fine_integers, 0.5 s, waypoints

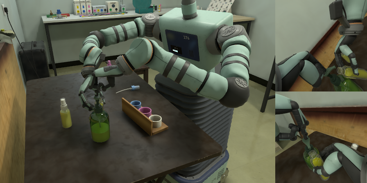R 636 39 843, -19 70 -69, 97 2 -24, 25, tips 11 19 104, 18 56 106, 3 57 106. L 658 84 911, 29 -17 -94, -82 47 -34, 0, tips 18 -37 68, 14 -40 105, 5 -37 63. Base. Camera 971 663 1235, -57 -69 -44, -77 64 -1
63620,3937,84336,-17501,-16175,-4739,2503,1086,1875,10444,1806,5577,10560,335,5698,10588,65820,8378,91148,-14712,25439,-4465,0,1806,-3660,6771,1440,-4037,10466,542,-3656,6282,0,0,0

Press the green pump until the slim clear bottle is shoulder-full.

63681,3991,84337,-17498,-16184,-4741,1037,1437,4865,9354,1690,3611,9853,392,4547,10156,65982,8333,89563,-14708,25436,-4464,0,1853,-3743,6790,1428,-4073,10520,529,-3635,6328,-5,5,5
